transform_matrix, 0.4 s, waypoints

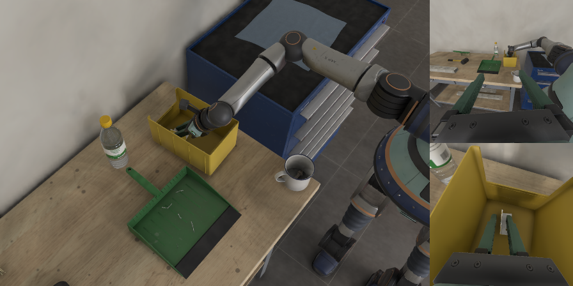R 357 -716 932, 17 -62 -77, -97 -25 -1, 22. L 324 64 1271, 16 -96 -24, -98 -18 7, 80. Camera 885 -133 2046, -43 -35 -83, -64 77 1
right matrix: 0.181 -0.969 0.166 0.357 -0.745 -0.246 -0.621 -0.716 0.642 -0.011 -0.766 0.932; gripper: 0.022
left matrix: 0.107 -0.982 0.155 0.324 -0.228 -0.176 -0.957 0.064 0.968 0.067 -0.243 1.271; gripper: 0.080

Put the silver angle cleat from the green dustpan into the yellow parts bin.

right matrix: 0.181 -0.969 0.168 0.349 -0.738 -0.246 -0.628 -0.683 0.650 -0.010 -0.760 1.055
